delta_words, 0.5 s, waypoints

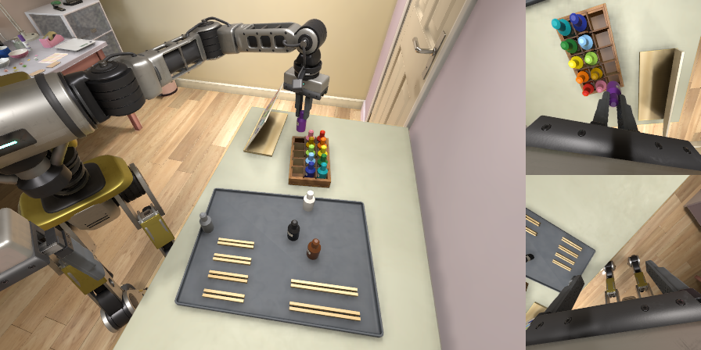R -268 292 69, 0 100 0, -79 0 -62, 110. L 102 420 605, 0 100 1, -82 -1 58, 15. Base. Camera 560, -3 75 66, 100 4 0

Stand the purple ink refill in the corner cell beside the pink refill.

R down 1 L down 49 near 1 cw 1 close 15 B500500500
